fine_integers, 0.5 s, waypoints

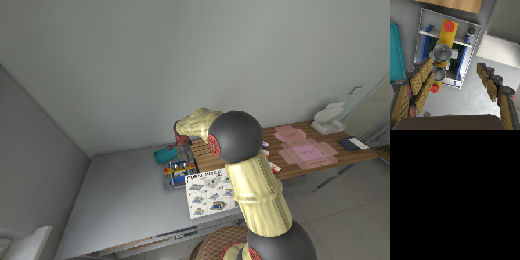R 555 201 1097, 0 1 -100, -91 -42 0, 75. Base. Camera 59 186 1834, 72 -8 -69, -10 -99 0
55457,20090,109749,-26450,16827,31,7543,0,0,0

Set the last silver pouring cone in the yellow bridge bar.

55305,19982,109618,-26488,16849,87,10110,-8,-1,2
